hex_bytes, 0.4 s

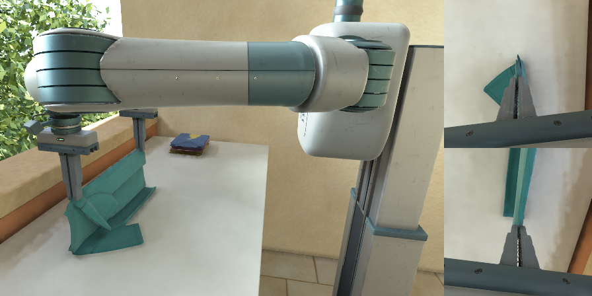R -292 364 1062, 0 100 0, -98 0 18, 4. L -359 363 678, 0 100 0, -99 0 17, 4. Base. Camera 1339, 1 32 95, 100 -3 0

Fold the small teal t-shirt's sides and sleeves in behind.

8088CA8037FA7F67F1F8B8048CB80280D7F6800F87800800800
